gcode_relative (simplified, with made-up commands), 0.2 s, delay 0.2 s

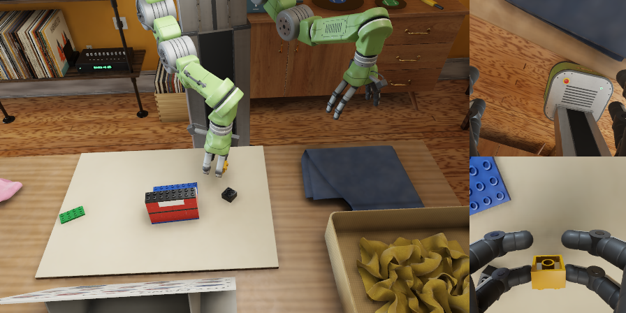R 485 -117 51, -5 -14 -99, -91 42 -1, 23, tips 19 -20 131, 18 20 131, -18 22 131, -18 -21 131. L 427 327 143, 0 -1 -100, 20 -98 0, 126, tips 18 74 147, 18 -74 147, -18 -74 147, -18 74 147. Base. Camera 1218 -214 824, -69 15 -71, 23 97 -2

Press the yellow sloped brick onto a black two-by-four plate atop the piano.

T1 G91 G1 X-6.9 Y10.3 Z-4.8 A7.2 B-4.9 C-6.8 S23.4
T1 M100 (middle) 0.0 -1.2 -0.1
